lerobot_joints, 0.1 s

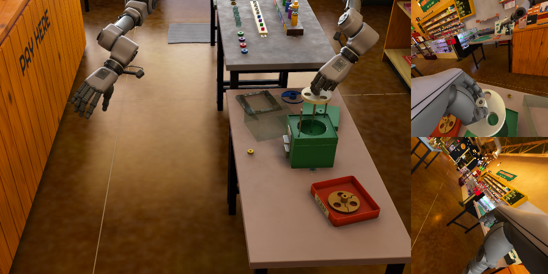R joints 25 6 67 156 37 -161, 685 -274 284, 31 -29 -90, 92 -15 37, 96, tips 15 -12 123, 26 105 124, 5 106 125, -16 106 122, -40 102 103. L joints -8 49 94 87 -59 -33, 400 412 285, -14 -32 -94, -87 50 -4, 15, tips 16 -31 124, 22 -62 125, 5 -61 125, -12 -43 55, -28 -41 50. Torso joints 672. Base. Camera 1970 385 1179, -79 -18 -58, -22 98 -1
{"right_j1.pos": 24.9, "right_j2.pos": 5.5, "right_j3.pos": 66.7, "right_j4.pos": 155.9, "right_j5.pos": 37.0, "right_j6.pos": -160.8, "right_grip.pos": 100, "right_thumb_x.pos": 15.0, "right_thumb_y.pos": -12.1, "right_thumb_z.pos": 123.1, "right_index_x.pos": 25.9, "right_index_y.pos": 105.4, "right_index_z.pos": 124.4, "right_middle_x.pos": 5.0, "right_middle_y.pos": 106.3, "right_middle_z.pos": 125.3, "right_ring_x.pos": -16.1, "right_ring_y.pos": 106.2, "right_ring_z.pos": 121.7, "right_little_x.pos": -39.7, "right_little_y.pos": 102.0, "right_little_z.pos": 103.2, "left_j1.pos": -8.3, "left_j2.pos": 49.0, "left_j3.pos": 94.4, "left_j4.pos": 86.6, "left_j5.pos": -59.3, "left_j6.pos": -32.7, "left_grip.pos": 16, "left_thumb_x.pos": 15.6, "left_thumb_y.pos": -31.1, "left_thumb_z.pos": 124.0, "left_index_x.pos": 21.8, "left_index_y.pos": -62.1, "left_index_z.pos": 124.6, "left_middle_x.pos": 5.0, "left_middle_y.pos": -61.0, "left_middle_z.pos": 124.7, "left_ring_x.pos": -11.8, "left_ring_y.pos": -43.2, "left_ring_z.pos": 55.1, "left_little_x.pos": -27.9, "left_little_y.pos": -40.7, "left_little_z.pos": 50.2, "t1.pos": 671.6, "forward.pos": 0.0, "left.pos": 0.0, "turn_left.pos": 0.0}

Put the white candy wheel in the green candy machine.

{"right_j1.pos": 24.9, "right_j2.pos": 5.5, "right_j3.pos": 66.7, "right_j4.pos": 156.0, "right_j5.pos": 36.9, "right_j6.pos": -160.8, "right_grip.pos": 100, "right_thumb_x.pos": 15.0, "right_thumb_y.pos": -12.0, "right_thumb_z.pos": 123.1, "right_index_x.pos": 25.9, "right_index_y.pos": 105.4, "right_index_z.pos": 124.4, "right_middle_x.pos": 5.0, "right_middle_y.pos": 106.3, "right_middle_z.pos": 125.3, "right_ring_x.pos": -16.1, "right_ring_y.pos": 106.2, "right_ring_z.pos": 121.8, "right_little_x.pos": -39.7, "right_little_y.pos": 102.0, "right_little_z.pos": 103.2, "left_j1.pos": -5.1, "left_j2.pos": 42.9, "left_j3.pos": 86.8, "left_j4.pos": 83.5, "left_j5.pos": -61.3, "left_j6.pos": -39.0, "left_grip.pos": 0, "left_thumb_x.pos": 15.8, "left_thumb_y.pos": -41.4, "left_thumb_z.pos": 121.0, "left_index_x.pos": 21.8, "left_index_y.pos": -57.0, "left_index_z.pos": 123.0, "left_middle_x.pos": 5.0, "left_middle_y.pos": -54.8, "left_middle_z.pos": 122.0, "left_ring_x.pos": -11.8, "left_ring_y.pos": -43.3, "left_ring_z.pos": 55.0, "left_little_x.pos": -27.6, "left_little_y.pos": -40.3, "left_little_z.pos": 50.5, "t1.pos": 671.6, "forward.pos": 0.1, "left.pos": 0.0, "turn_left.pos": 0.0}
